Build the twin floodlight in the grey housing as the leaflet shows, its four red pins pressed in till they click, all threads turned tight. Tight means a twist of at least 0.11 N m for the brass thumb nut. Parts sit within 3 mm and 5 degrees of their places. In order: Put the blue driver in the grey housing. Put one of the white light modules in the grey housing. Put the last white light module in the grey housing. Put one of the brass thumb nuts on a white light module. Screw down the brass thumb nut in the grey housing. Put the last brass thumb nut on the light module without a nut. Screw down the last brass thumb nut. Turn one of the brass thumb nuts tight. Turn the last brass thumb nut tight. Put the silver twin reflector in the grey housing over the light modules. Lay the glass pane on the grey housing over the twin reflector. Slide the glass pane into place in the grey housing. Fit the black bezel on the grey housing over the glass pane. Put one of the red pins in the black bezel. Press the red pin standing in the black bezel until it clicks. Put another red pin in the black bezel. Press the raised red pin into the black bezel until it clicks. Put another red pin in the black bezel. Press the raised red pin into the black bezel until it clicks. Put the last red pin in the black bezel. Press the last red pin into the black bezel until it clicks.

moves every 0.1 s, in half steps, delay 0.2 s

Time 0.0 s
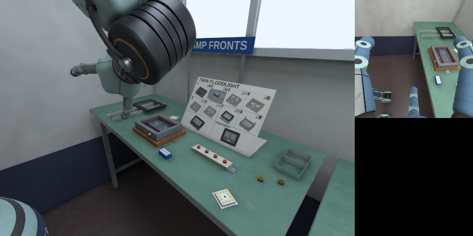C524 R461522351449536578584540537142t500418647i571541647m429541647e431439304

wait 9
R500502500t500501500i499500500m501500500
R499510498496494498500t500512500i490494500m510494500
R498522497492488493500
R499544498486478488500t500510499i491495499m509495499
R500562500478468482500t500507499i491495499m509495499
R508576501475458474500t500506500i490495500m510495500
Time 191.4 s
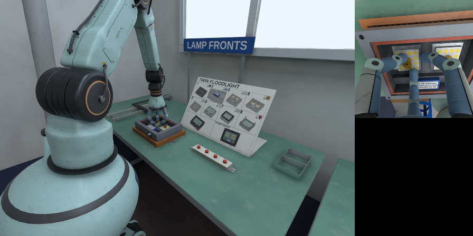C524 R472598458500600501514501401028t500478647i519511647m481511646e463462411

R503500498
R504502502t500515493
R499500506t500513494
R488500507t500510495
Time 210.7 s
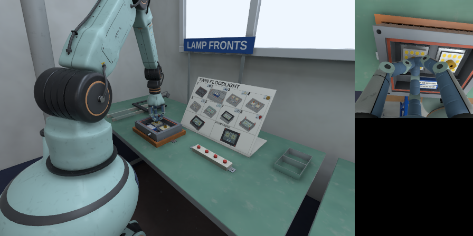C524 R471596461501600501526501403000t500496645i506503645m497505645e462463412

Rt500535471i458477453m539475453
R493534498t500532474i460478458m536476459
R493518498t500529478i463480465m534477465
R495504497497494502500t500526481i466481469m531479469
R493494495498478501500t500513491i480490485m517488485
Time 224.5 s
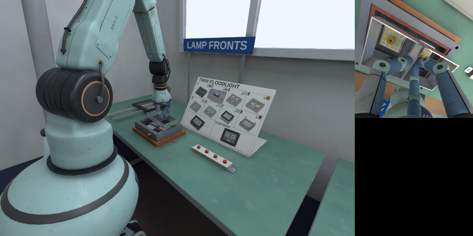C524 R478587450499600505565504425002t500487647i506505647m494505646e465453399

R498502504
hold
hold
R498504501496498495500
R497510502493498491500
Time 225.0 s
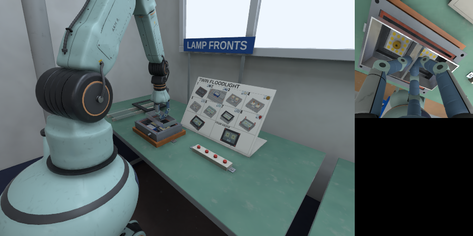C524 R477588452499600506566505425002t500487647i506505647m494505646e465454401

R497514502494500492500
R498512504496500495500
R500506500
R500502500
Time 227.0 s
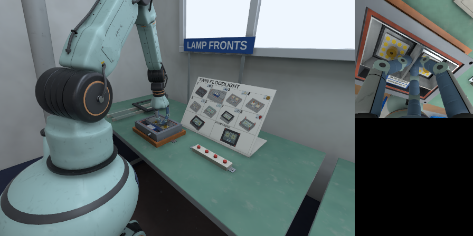C524 R477598452504600500567498425002t500487647i506505647m494505646e465460408

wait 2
R500504500i488491491
Rt500508496i493494494m507495495
Rt500500498i503500498m497500498
Rt500494500i510504500m490504501
Rt500494500i510504501m490504501
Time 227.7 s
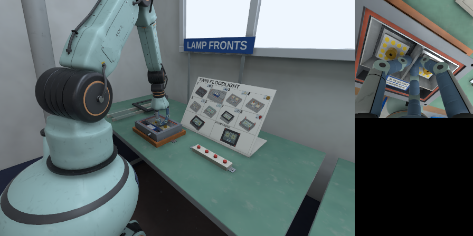C524 R477598452504600501567498426003t500487647i506505646m494505646e465461409

Rt500494501i510504502m490504502
Rt500498500i505503501
Ri504503501m495504502
R500500500t500497501i504503501m495504502
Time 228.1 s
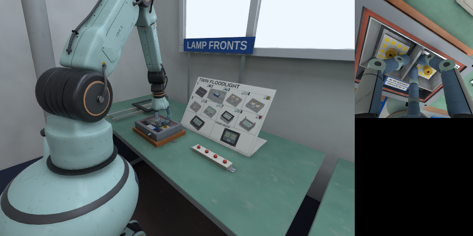C524 R477599452504600501567498425018t500482646i515508646m485507646e465461409

R500490500m495505502
R499478498500500503500i501501500m495505502
R500464500498500504500t500499500i499500500m499501500
R501456502498500504500t500501500m502499500
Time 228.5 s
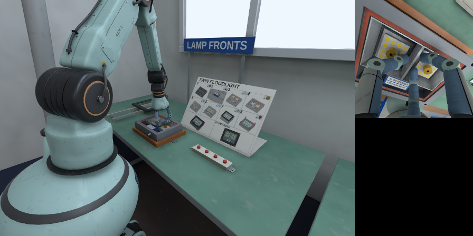C524 R477597452503600500567498425027t500479647i519511647m481511647e465460407

R500460500i499499500m502498499
R500470500500500503500
R500484500
Rm501500500
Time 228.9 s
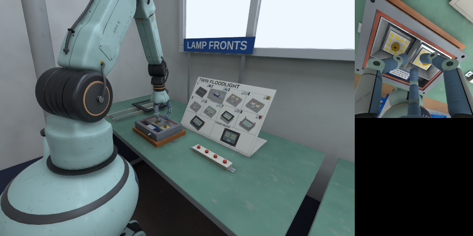C524 R477589452501600500567499425025t500480647i518510647m482511647e464455403

hold
hold
B499501500
B499504500
B499508500
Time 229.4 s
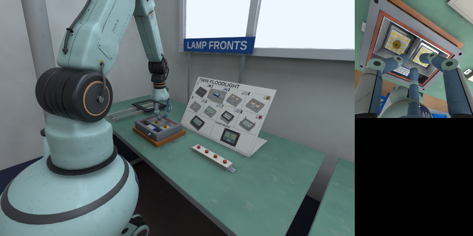C524 R477587452500600500567500425024t500480647i518510647m483510647e464455402

B498513500
B497518500
B496522500
B495525500
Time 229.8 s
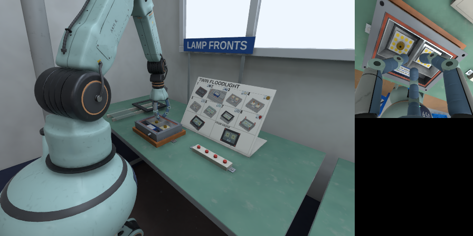C524 R474587455500600500567500425024t500480647i518510647m483510647e460455406

B495528501
B495531501
B495533500
B494535500
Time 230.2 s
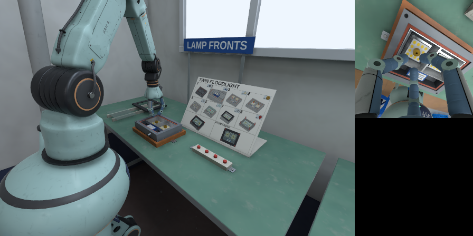C524 R465587463500600500567500426024t500480647i518510647m483510647e451455414

B493536500
B493538500
B494538500
B494537501
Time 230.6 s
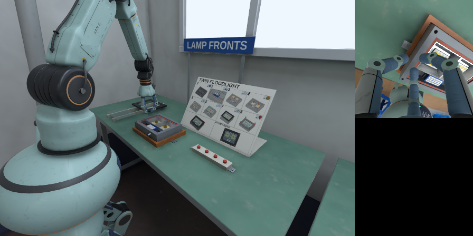C524 R454587473500600500567500425024t500480647i518510647m483510647e439455425

B494536501
B494535500
B494533500
B494531500
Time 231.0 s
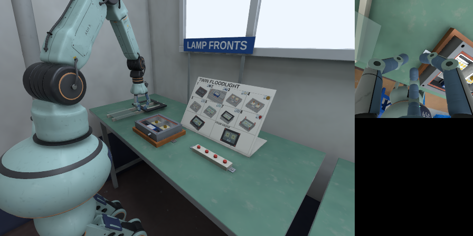C524 R442587485500600500567500426024t500480647i518510647m483510647e427455436

B495528501
B496524501
B497521500
B497517500
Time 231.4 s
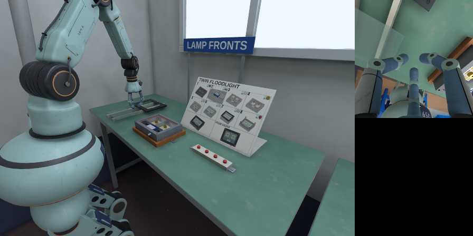C524 R432587494500600499567499426024t500480647i518510647m483510647e418455444

B498513500
B498508500
hold
hold
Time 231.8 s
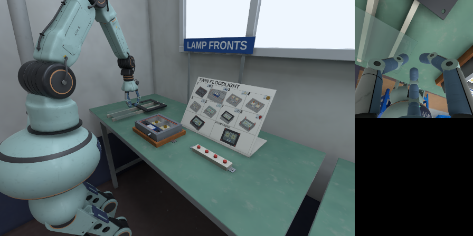C524 R427587498500600499567499426024t500480647i518510647m483510647e414455448

hold
hold
hold
E499500
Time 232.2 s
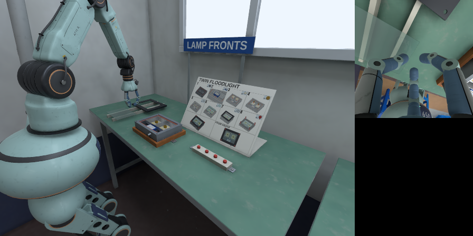C524 R426587498500600500567500426024t500480647i518510647m483510647e413455448

E485505
E458514
E425525
E401533
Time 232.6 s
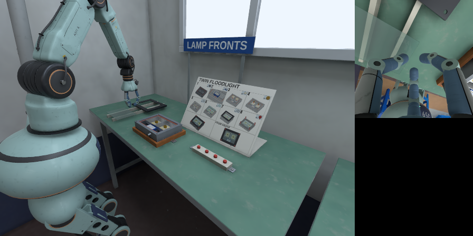C524 R426587499500600500567500426024t500480647i518510647m483510647e413455448

E396535
E413529
E446518
hold
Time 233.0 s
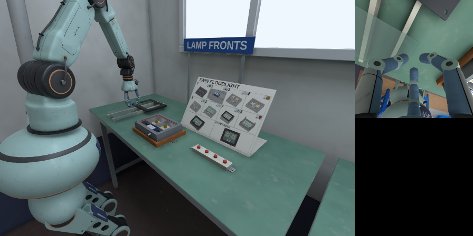C524 R426587499500600500567500426024t500480647i518510647m483510647e413455449

hold
hold
hold
hold
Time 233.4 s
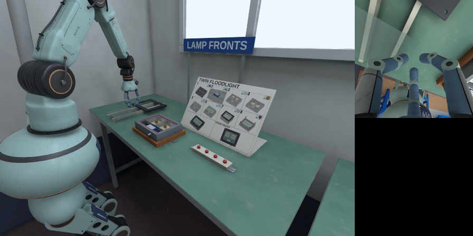C524 R426587499500600500567500426024t500480647i518510647m483510647e413455449

hold
R490498505t500493500i505503500m494503500
R477498511t500481500i516509500m484509500
R458502521t500471500i525515500m474515500
R440508529t500465500i531518500m469518500
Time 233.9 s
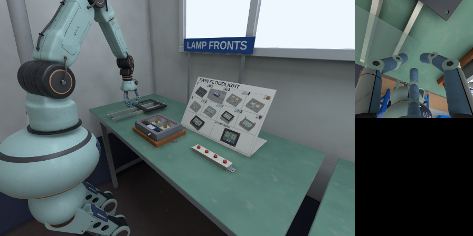C524 R424587500500600500567500426038t500472647i523513647m477513647e412455449

R427518537t500464499i533519499m467519499
R424528538t500469499i530518499m470517499
R435534532
R451534523t500490499
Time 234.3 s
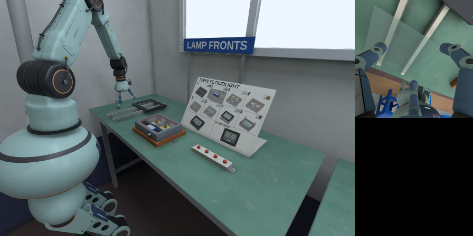C524 R409591507501600499567499426127t500428647i562536648m438536647e405459456

R472530513
R489524507t500499500
R497514501
R498504499502500501500
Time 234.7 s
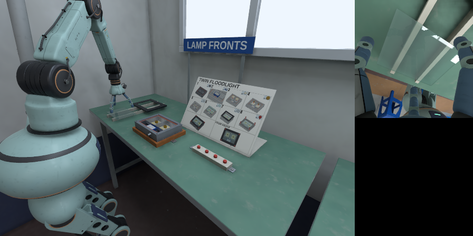C524 R403597511501600499567499426142t500418646i571541647m429541646e402464461

hold
hold
hold
Rt500495498i504502498m496502498
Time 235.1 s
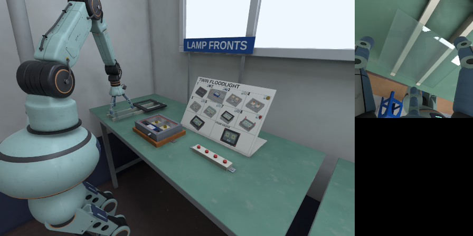C524 R402598511500600500567500426142t500418646i571541647m429541646e402464461

Rt500486492i512507493m488507493
Rt500478485i520511486m480512486
Rt500479483i520511484m480512484
Ri514508488m486508488
hold
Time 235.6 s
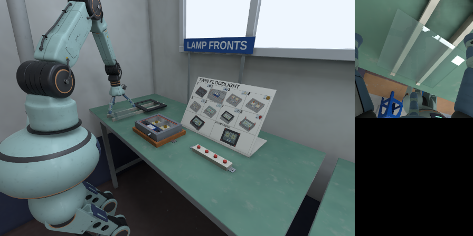C524 R402598511500600500567500426142t500400636i585549638m415549638e402464461

hold
hold
R499512502t500507506i494497504m506496504
R497526503499502502500t500513511i489493508m512493508
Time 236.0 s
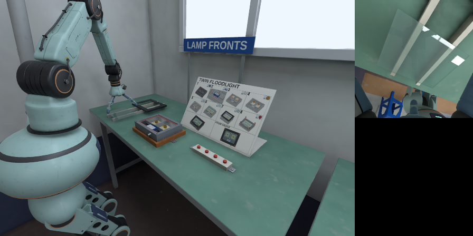C524 R402598511500600500567500426142t500392627i595555629m405555629e402464461

R494534504t500512510i489493508m511494508
R496534505t500503503i498498502m503499502
R497528501t500503502i495497503m506497504
R500518500t500503502i495498503m504498503
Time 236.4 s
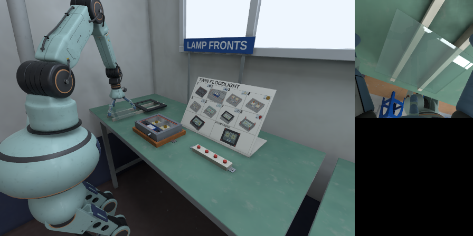C524 R401605511499600500566500425142t500404637i585549636m415549637e402468465

R500510500t500503502i494497504m504497503
Rt500502501i498499502
Rt500503501i497498502m503498502
Rt500499499i501501499m499501499
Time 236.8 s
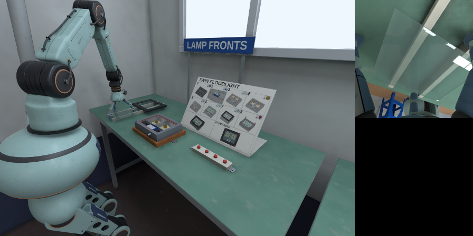C524 R401607511499600500566500425142t500408640i580546640m420546640e402470467

Rt500502501i496498502m503498502
Rt500508506i493496506m507496506
Rt500509506i492495506
Rt500510505i492495505m509495505
Rt500509503i490494503m501500500
Ri501501500m499501499
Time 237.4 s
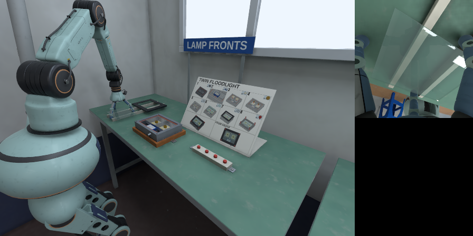C524 R401607511499600500566500425142t500415645i574543645m425543644e402470467

Rt500505500
Rt500505500
Rt500509499
Rt500500501i493496503m506497503
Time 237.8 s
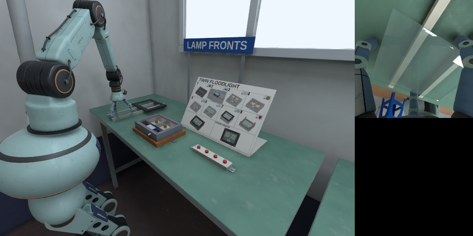C524 R401607511499600500566500425142t500424647i574543645m424543644e402470467

Rt500503502i486492505m512493505
Rt500506503i481489507m518490507
Rt500508502i482491506
hold
